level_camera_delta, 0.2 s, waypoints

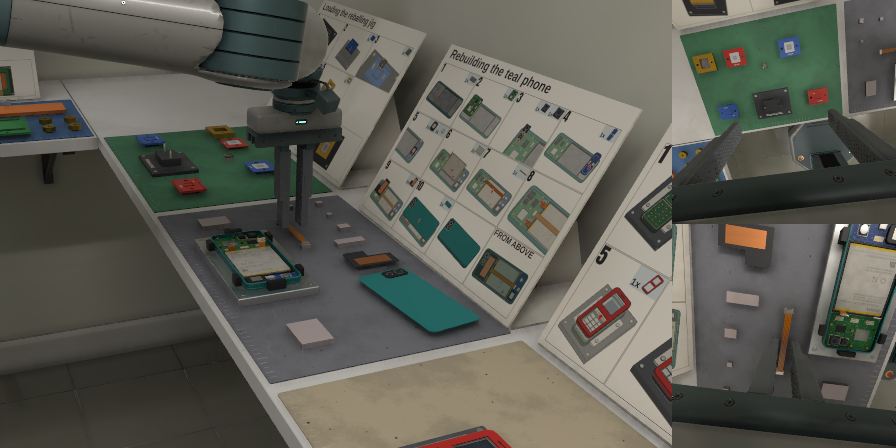R -45 462 1155, 0 100 0, -91 0 -41, 17. L -250 241 1429, 0 100 0, 39 0 -92, 128. Base. Camera 1314, 2 38 93, 100 -4 0

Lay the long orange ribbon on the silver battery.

R500508500 L500500500500500500500 B500500500
